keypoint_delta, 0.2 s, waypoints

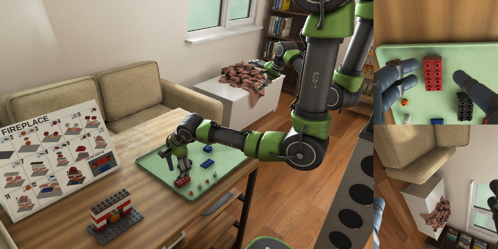R 383 482 1390, -45 50 74, -34 -86 38, 126, tips 0 -75 146, 12 74 147, -12 74 147. L -10 676 825, 1 100 -1, -64 1 76, 43, tips 0 30 146, 12 -29 147, -12 -30 147. Base. Camera 751, 2 50 87, 100 -4 0

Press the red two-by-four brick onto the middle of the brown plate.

R500500500500500500500500500t500500500i500500500m500500500 L519512514505499499498499504t500499500i500500500m500500500 B500500500
